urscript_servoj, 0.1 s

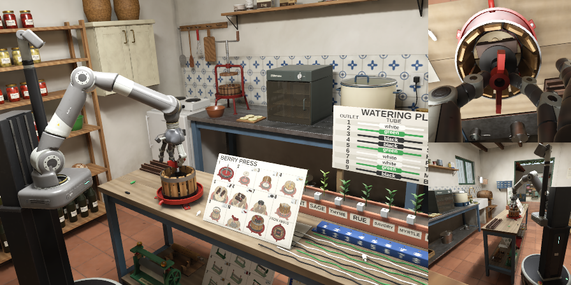R joints -53 29 -33 94 -1 73 -148, 549 278 195, -2 2 -100, -79 61 3, 25, tips 0 -25 175, 30 95 176, 0 23 177, -30 94 176. Torso joints 718. Base. Camera 1148 -1281 799, -24 92 -30, 97 23 -8
servoj([-0.9299, 0.5098, -0.5691, 1.6460, -0.0243, 1.2810, -2.5773])
rq_move(213)
set_thumb([0.000, -0.025, 0.175])
set_index([0.030, 0.095, 0.176])
set_middle([0.000, 0.023, 0.177])
set_ring([-0.030, 0.094, 0.176])
set_torso([0.718])
set_base([0.000, 0.000, 0.0000])

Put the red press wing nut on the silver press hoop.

servoj([-0.9259, 0.5186, -0.5648, 1.6560, -0.0093, 1.2564, -2.5749])
rq_move(238)
set_thumb([0.000, -0.001, 0.165])
set_middle([0.000, -0.015, 0.159])
set_base([0.000, 0.000, -0.0002])
